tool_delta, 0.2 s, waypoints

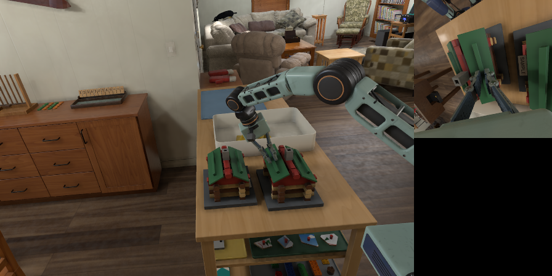R 196 597 881, 43 90 2, -90 43 -3, 11. Base. Camera 764, -4 49 87, 100 9 0

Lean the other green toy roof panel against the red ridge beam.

R500500502501500500489 B500500500
